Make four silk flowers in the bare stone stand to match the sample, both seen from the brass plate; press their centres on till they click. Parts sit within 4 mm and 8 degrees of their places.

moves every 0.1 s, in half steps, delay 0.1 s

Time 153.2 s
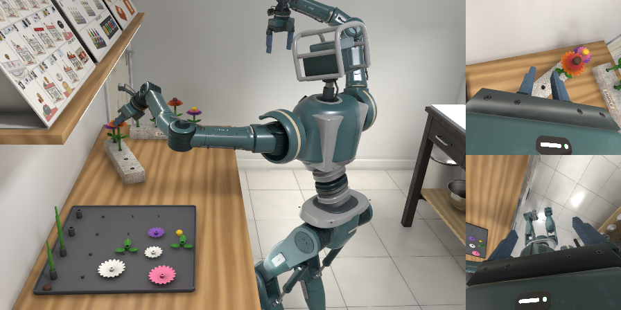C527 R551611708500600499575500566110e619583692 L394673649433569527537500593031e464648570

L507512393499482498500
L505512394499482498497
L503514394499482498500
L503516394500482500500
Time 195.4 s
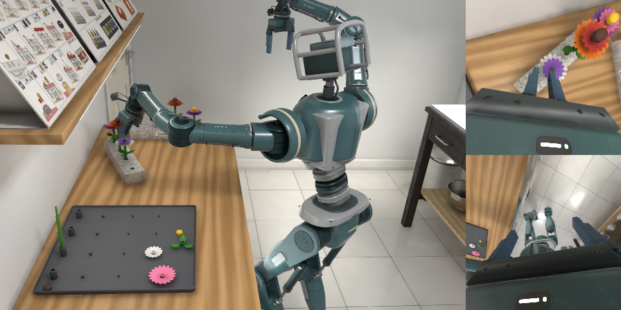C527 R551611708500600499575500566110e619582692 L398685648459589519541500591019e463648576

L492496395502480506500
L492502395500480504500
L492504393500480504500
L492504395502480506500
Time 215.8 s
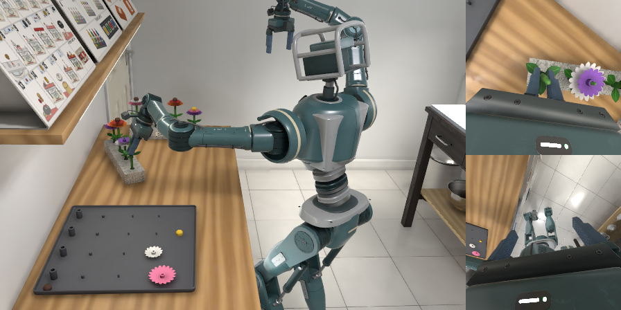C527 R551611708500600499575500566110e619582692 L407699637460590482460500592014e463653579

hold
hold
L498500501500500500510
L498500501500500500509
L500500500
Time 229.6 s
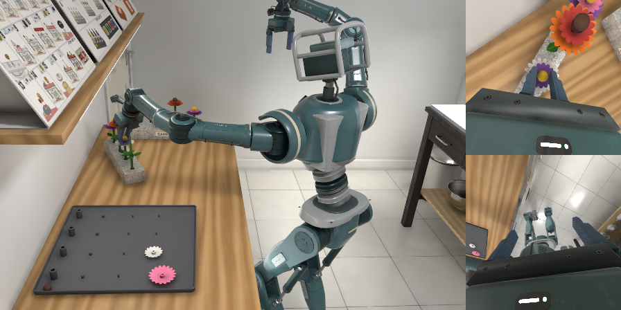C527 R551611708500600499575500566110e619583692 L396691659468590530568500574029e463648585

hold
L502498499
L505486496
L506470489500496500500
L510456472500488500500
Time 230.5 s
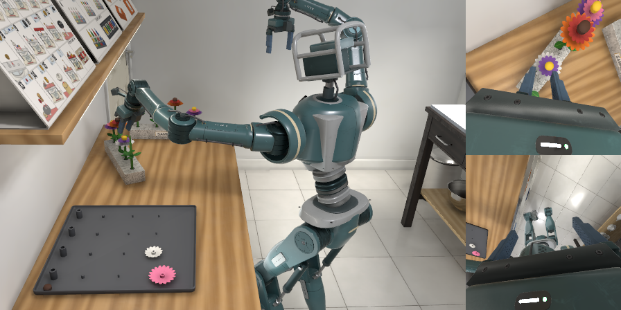C527 R551611708500600499575500566110e619583692 L400680650463590525556500583031e464644576

L518462429500464500497
L519478427500464500497e511492450
L518492425500464500500
L520502424500464500500
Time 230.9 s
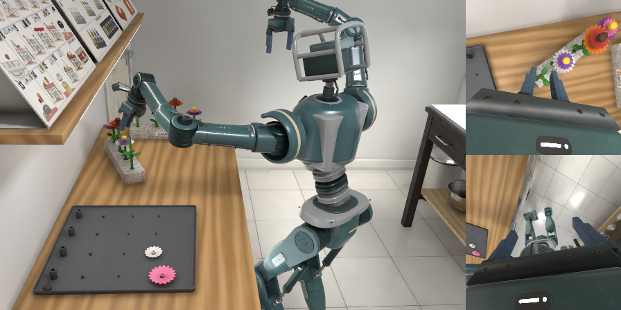C527 R551611708500600499575500566110e619583692 L403671635457589515532500595028e466642565

L520510424500464500500
L520516424500464500500
L519522422500464500500
L519526422498464501500
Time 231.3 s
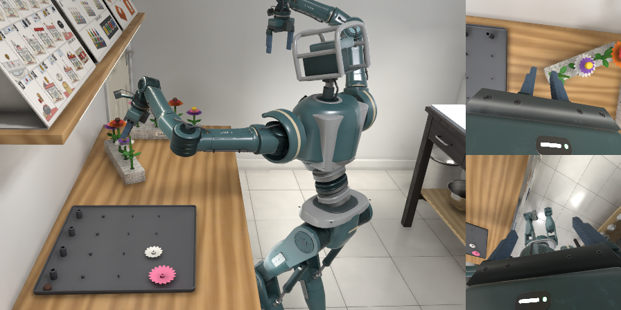C527 R551611708500600499575500566110e619583692 L408673618454589503506500600028e469645554

L519528422497464499497
L521530422499464498500
L521534422500464500500
L521536422500464500500
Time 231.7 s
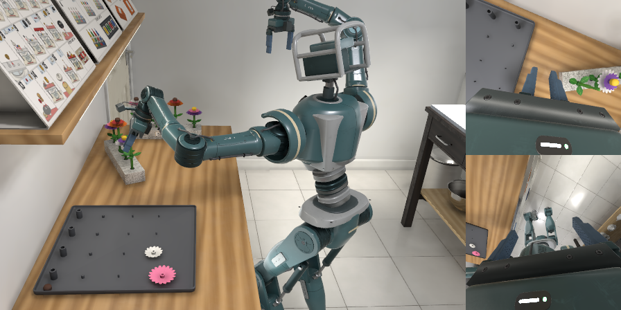C527 R551611708500600499575500566110e619583692 L412678601455589490479500598025e474649544

L521538422498464501500
L521540422498464501500
L521540422500464500500
L521540422500464500500
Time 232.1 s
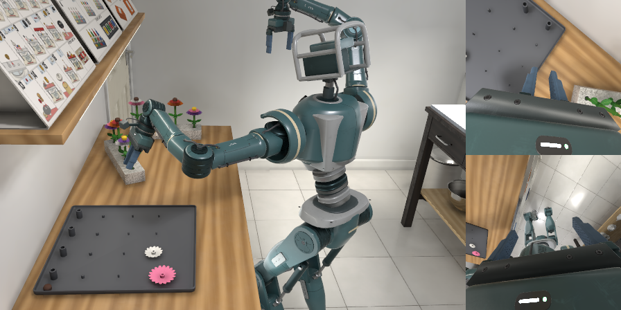C527 R551611708500600499575500566110e619583692 L416687584459588478454500589025e480652534

L524540423498464501497
L524538423498464501497e534514468
L526536422500464500500e535516470
L528534423500464500500e532514473
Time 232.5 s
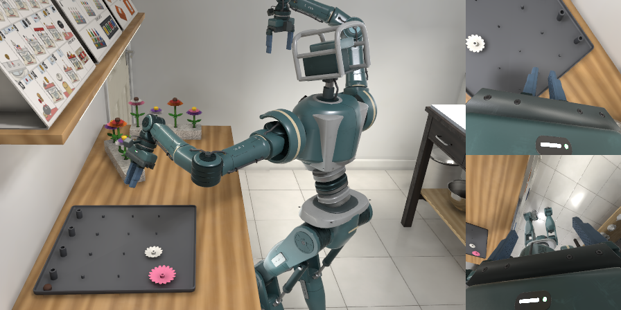C527 R551611708500600499575500566110e619583692 L421695567465588467431500573022e487655527

L529534425498464501500
L530534422498464501500
L531530424500464500500
L533526423500464500500
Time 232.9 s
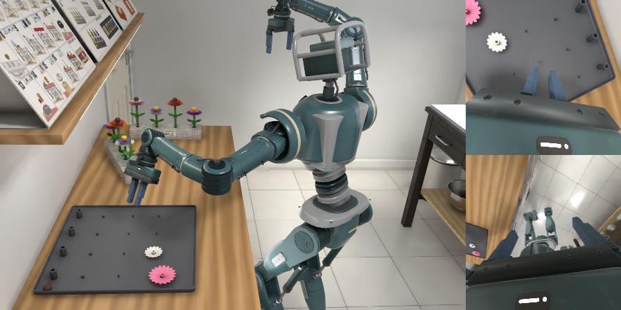C527 R551611708500600499575500566110e619583692 L427703551475588459415500552022e495657521

L535524424497464499500e536512478
L538522425497464499500e535516481
L539522427500464500500
L541518426500464500500
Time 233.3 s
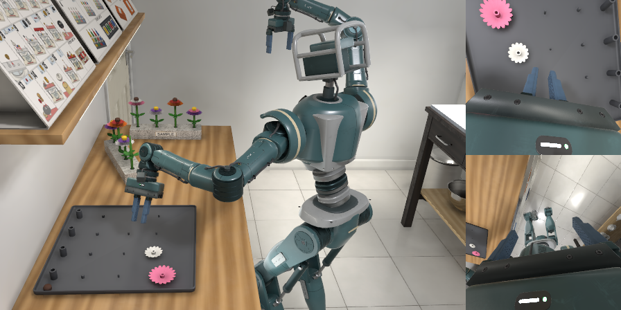C527 R551611708500600499575500566110e619583692 L434708534487587453404500527022e503659516

L542516426498464501500
L545512427497464499500e538490482
L546508429497464499500e537486484
L548504430498464501500e533476486
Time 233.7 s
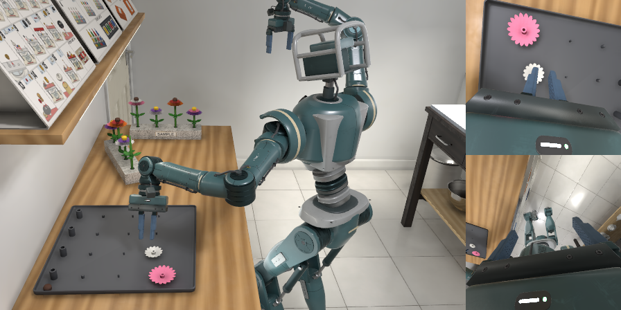C527 R551611708500600499575500566110e619583692 L443712518500587451400500500022e511659512

L548504434500466500500e538478486
L541500448500474500500e530488489
L528498464500482500500e521488493
L514498481e507488497
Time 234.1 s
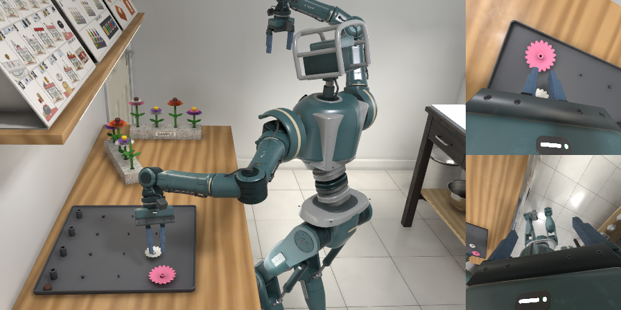C527 R551611708500600499575500566110e619582692 L453712505512587452403500476022e518655509

hold
hold
hold
L506514489500498500500
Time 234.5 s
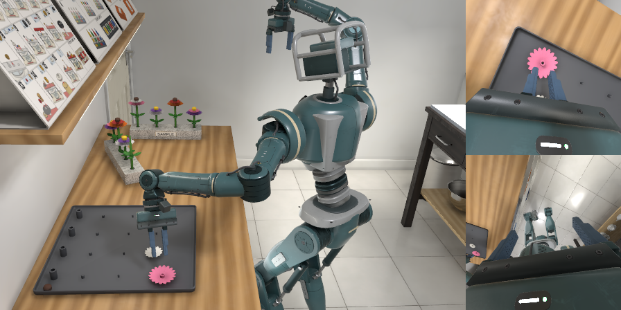C527 R551611708500600499575500566110e619583692 L455712502513587452404500473022e520654509

L509528475
L510538467
L510542467
L508538477
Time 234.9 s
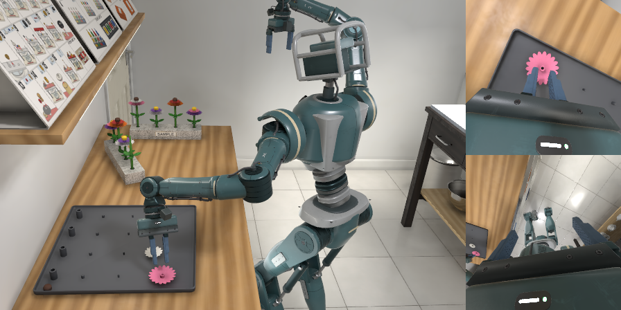C527 R551611708500600499575500566110e619583692 L456717498514587453404500472022e521654508

L504528490
L501516497
hold
hold
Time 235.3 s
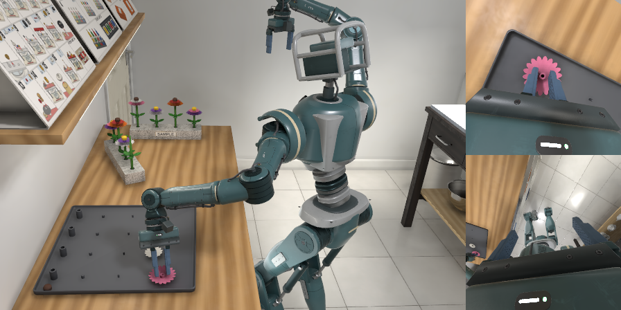C527 R551611708500600499575500566110e619583692 L457724495514587453404500472022e521655508

L500498500500500500478
Le500504500
L500500500
hold
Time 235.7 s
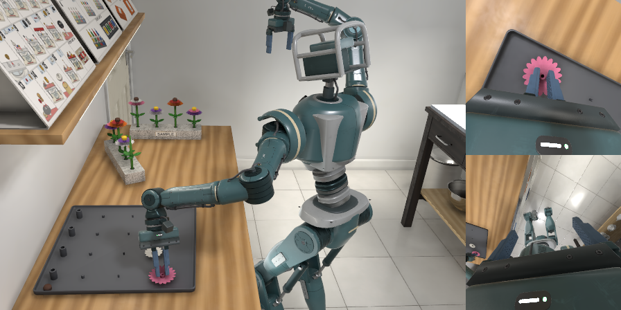C527 R551611708500600499575500566110e619583692 L457724495514587452404500472013e521655508

L500498500
L500484500
L499470503
L494468511500504500500
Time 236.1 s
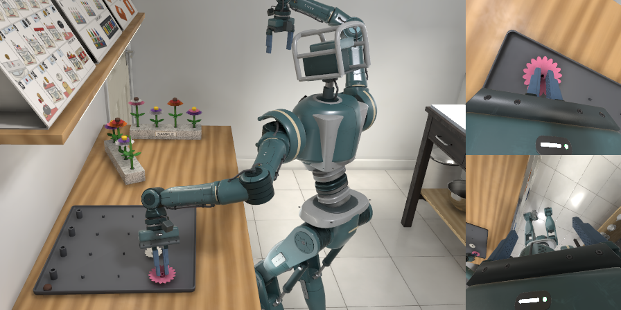C527 R551611708500600499575500566110e619583692 L457722495514587452404500472012e522655508

L486474523499508498500e490498502
L469480546499516498500e481502506
L455482569500524500500e469502509
L448482583500528500500e457494512
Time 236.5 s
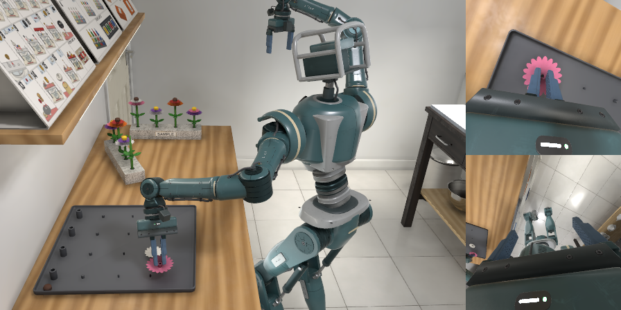C527 R551611708500600499575500566110e619583692 L454716500511587452402501478012e520654509

L448484587500530500500e451498518
L446486588500532500500e448500520
L444486589500532500500e447498523
L447488590500530500500e444502528
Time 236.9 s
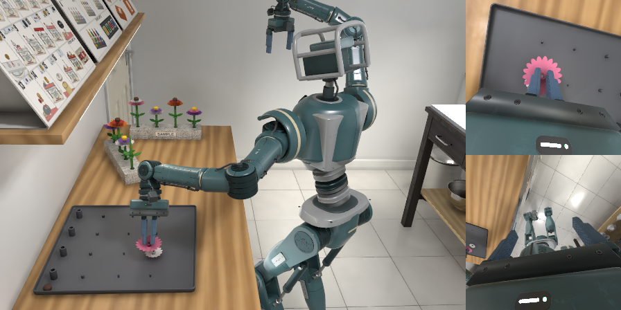C527 R551610708500600499575500566110e619582692 L443713519500587450400500501012e509653512

L447486592500530500500e443500530
L449486591500532500500e447500533
L452484592500532500500
L455484595501532502500
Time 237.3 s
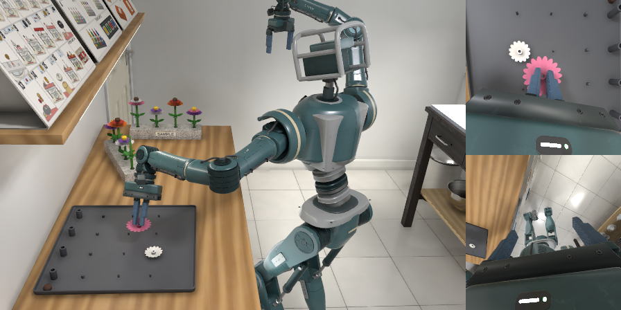C527 R551611708500600499575500566110e619583692 L432710538489587451403501524012e497654519

L458484596501532502500
L458482596502532499500
L462480596502530499500
L465480597500530500500
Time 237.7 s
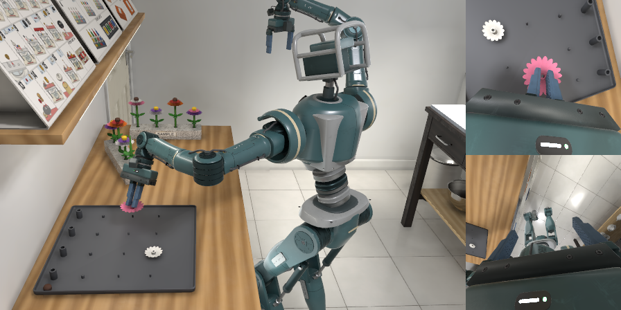C527 R551611708500600499575500566110e619583692 L423706559477587456411500546012e486653528

L468478598500532500500
L473476600500532500500
L479472600501532502500
L485466598501532502500
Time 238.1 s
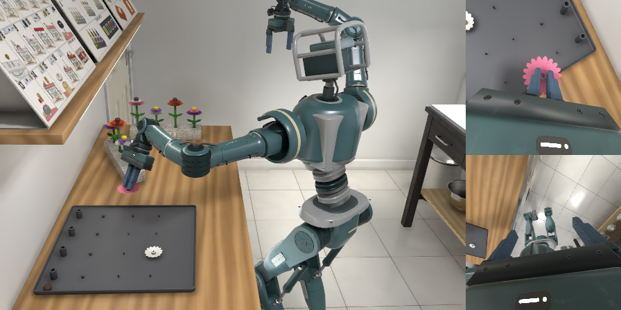C527 R551611708500600499575500566110e619583692 L416701580468587462424501565012e477653539

L491460597500534500500e473488550
L497456597500534500500e475484549
L503452594500534500500e480482545
L510446591500532500500
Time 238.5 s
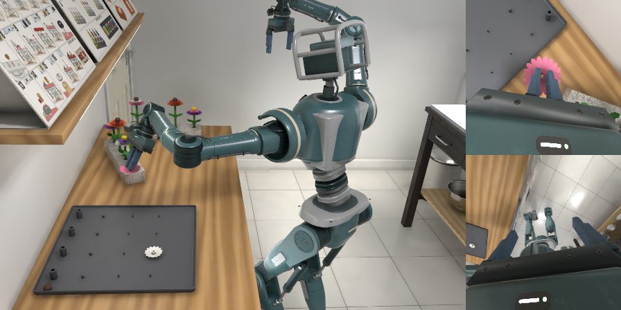C527 R551611708500600499575500566110e619582692 L414693601460587471442500582012e470651550

L515442587500532500500
L520442583500532500500
L523444575502530499500
L520454559502524499500
